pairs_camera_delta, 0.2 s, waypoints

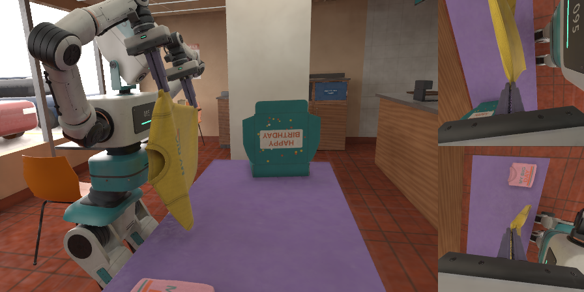R -165 -172 900, 29 94 17, -94 24 25, 4. L -103 -164 1216, 29 94 18, -94 24 25, 3. Base. Camera 529, -4 -97 -23

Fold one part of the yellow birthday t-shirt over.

R: position x=-2 y=-2 z=+1 rotation rx=+0.4 ry=+0.5 rz=-0.1 grip=+1 | L: position x=-1 y=-2 z=+0 rotation rx=-0.1 ry=+0.5 rz=-0.3 grip=-3 | base forward=+0 left=+0 turn_left=+0.0
